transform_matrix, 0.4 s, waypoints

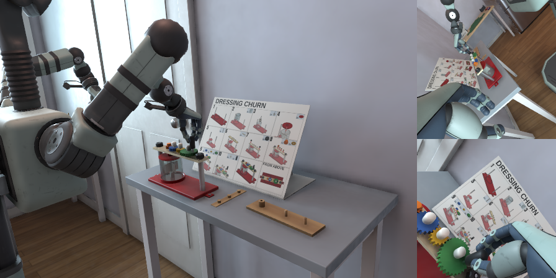R 472 -117 184, 5 1 -100, 100 0 5, 10, tips 13 27 104, 20 50 105, 5 51 105, -8 36 47. L 415 377 228, 1 0 -100, -17 99 -1, 25, tips 13 -20 104, 20 -58 105, 5 -58 105, -8 -34 55. Base. Camera -184 -902 469, 66 70 -27, 72 -69 -7
right matrix: 0.000 0.999 0.055 0.472 1.000 0.000 0.007 -0.117 0.007 0.055 -0.998 0.184; gripper: 0.010; thumb: 0.013 0.027 0.104; index: 0.020 0.050 0.105; middle: 0.005 0.051 0.105; ring: -0.008 0.036 0.047
left matrix: -0.986 -0.167 0.009 0.415 -0.167 0.986 -0.004 0.377 -0.008 -0.005 -1.000 0.228; gripper: 0.025; thumb: 0.013 -0.020 0.104; index: 0.020 -0.058 0.105; middle: 0.005 -0.058 0.105; ring: -0.008 -0.034 0.055
base: 0.000 0.000 0.000

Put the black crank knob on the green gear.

right matrix: 0.000 0.999 0.054 0.472 1.000 0.000 -0.007 -0.117 -0.007 0.054 -0.999 0.175; gripper: 0.000; thumb: 0.014 0.040 0.100; index: 0.019 0.043 0.103; middle: 0.005 0.044 0.102; ring: -0.008 0.034 0.048
left matrix: -0.986 -0.167 0.009 0.416 -0.167 0.986 -0.003 0.377 -0.009 -0.004 -1.000 0.229; thumb: 0.012 -0.021 0.104; index: 0.020 -0.057 0.105; ring: -0.008 -0.033 0.056
